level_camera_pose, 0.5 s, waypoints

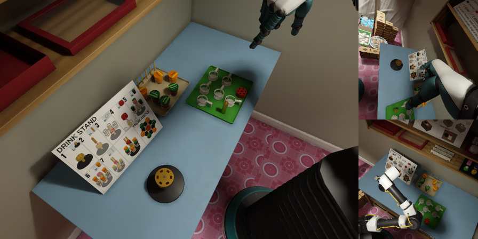R 229 311 429, 2 100 5, -92 4 -38, 72, tips 15 -12 123, 15 106 124, 6 44 75, -10 40 66, -22 39 60. Base. Camera 1745, 0 84 54, 100 0 0
R557578357502600505408504462072t500500500i500500500m500500500r500500500l500500500 B500500500

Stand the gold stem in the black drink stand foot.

R537602374504598521445520419072l500501501
